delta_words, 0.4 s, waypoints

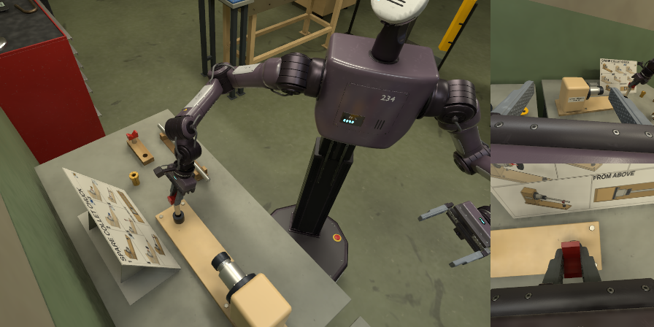R -196 948 627, -27 94 -22, -63 0 77, 22. L 502 690 362, -94 12 -33, -34 -10 94, 110. Base. Camera 1928, 4 77 64, 100 -5 0

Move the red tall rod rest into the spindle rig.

R down 17 tipaway 0 close 22 L left 1 tipaway 0 B500500500
